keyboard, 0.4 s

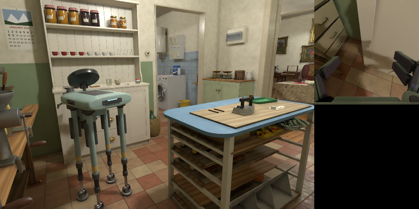R -971 407 1818, -56 67 49, 66 0 76, 120. Base. Camera 1129, -1 22 98, 100 3 0

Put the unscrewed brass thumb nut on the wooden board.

> f11
